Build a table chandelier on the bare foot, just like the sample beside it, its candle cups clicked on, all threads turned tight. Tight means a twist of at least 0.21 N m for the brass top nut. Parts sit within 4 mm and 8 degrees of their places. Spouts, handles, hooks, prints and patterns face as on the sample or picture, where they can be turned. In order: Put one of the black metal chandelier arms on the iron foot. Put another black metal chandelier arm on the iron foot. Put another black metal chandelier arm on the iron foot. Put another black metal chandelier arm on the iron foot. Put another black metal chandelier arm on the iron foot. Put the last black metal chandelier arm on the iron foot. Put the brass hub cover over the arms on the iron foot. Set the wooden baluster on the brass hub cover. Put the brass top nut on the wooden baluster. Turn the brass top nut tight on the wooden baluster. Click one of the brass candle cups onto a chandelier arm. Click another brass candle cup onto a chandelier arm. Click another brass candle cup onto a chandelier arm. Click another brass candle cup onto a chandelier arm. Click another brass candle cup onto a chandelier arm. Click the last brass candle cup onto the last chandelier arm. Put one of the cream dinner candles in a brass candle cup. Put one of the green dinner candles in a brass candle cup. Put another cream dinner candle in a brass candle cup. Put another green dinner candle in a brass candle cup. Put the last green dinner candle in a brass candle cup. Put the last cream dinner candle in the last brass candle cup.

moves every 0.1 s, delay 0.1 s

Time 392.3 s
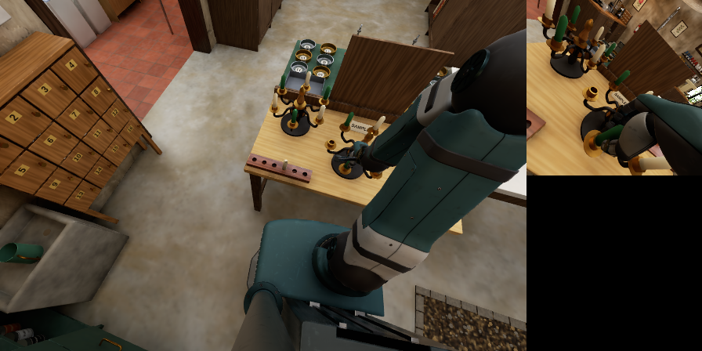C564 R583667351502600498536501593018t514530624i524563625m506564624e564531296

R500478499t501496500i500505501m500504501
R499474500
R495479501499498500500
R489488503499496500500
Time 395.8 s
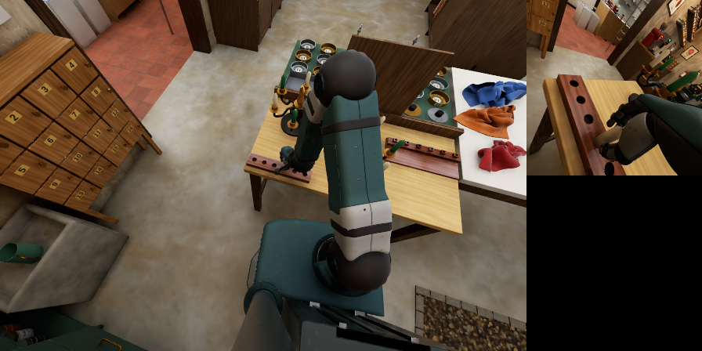C563 R525699367500600500481500598029t515525624i524569626m506569625e536559330

Ri500494500m500495500
Rt500504500i500494500m500495500
Ri500494500m500495500
Rt500503501i500494500m500495500
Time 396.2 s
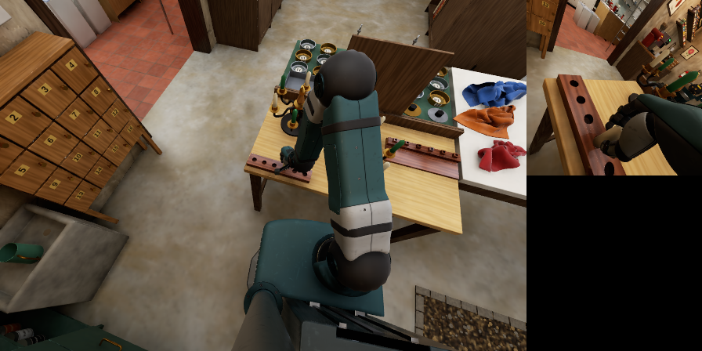C563 R525699367500600500481500598016t515530624i524561626m506562626e536559330

Rt500499500i500499499m500494499
Rt501505499i499497499m500498499
Rt502513496i499494498m500497498
Rt502515495i499493498m500496497
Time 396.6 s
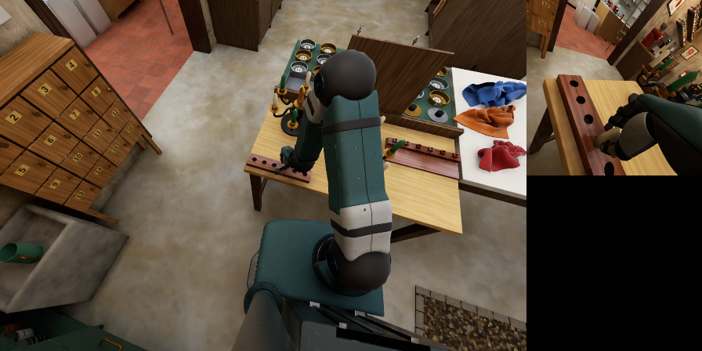C563 R525699367500600500481500598014t515529625i524559625m506559626e536559330

hold
Rt501513496i498492497m500493497
Rt501513496i498491497
Rt501514496
